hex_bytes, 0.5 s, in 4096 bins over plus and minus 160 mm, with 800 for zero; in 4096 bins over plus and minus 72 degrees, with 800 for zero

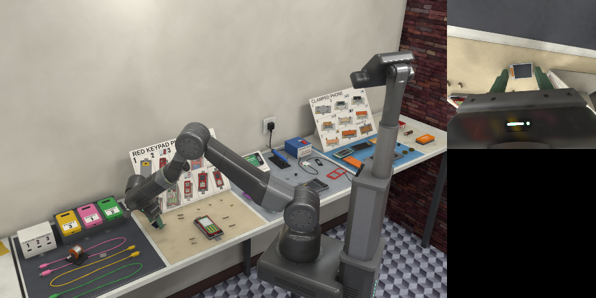R -314 1087 1403, 20 95 22, -73 -1 69, 57. Base. Camera 1931, -1 47 88, 100 3 0

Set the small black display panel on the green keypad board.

7F57F8826800800800999800800800
